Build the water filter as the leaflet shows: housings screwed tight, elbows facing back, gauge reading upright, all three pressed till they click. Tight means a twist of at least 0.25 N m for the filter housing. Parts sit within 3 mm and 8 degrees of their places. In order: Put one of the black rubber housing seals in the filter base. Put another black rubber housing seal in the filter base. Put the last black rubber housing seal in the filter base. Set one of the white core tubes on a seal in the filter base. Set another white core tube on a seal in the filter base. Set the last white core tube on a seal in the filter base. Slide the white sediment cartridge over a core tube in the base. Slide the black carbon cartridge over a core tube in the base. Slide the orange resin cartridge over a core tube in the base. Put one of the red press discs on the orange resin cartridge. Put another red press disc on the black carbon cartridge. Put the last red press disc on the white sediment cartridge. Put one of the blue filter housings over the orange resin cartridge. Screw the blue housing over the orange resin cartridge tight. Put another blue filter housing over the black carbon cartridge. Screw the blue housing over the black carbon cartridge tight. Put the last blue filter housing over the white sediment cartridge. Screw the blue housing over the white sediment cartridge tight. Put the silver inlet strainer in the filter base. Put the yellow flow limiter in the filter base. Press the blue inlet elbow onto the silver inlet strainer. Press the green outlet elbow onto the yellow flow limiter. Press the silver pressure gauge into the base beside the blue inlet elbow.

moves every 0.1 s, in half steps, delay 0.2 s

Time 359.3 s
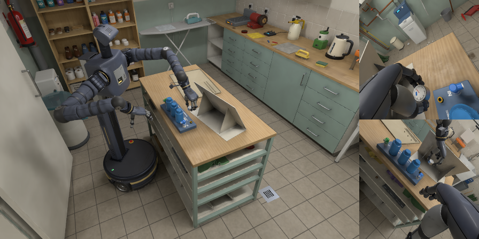C539 R430708506500600500578500562096t515488623i521606624m504606625r487607622l472604602e336672485 L507731561499600501437499577030t516477624i524432625m506431625r490458556l478459551e468670655

L498528500e500514496
L498510500e500508500
hold
hold
L500520500500502500500
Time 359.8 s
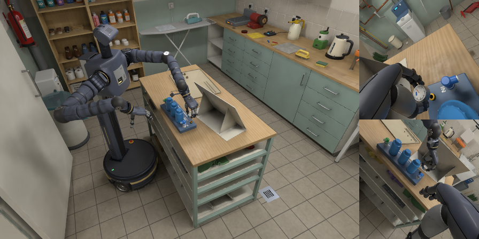C539 R431707506501600500578500562096t515488623i521606624m504606625r487607622l472604602e336672485 L507742561500600501437499577030t516477624i524432625m506431625r490458556l478459551e468673654

L502538498500506498500
L500540498
L500528500
L500522502
L500518502
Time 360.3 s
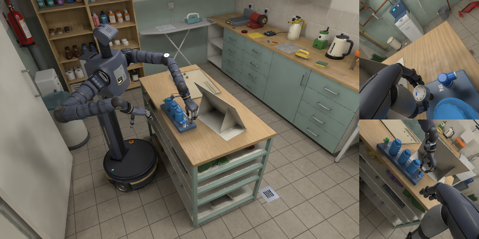C539 R431708506500600500578500562096t515488623i521606624m504606625r487607622l472604602e336672485 L507749561500600501439499579030t516477624i524432625m506431625r490458556l478459551e468678653

L500510500
L500504500
hold
hold
hold
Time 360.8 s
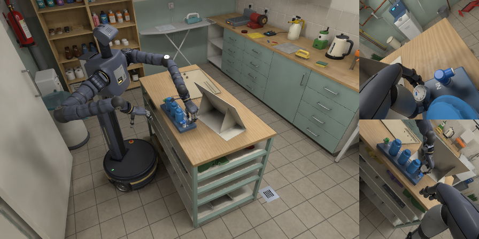C539 R431708506500600500578500562096t515488623i521606624m504606625r487607622l472604602e336672485 L507752561501600501439499579030t516477624i524432625m506431625r490458556l478459551e467680653

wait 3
Li499511497m499511495
hold
hold
L500506502
L498512502
L498514502
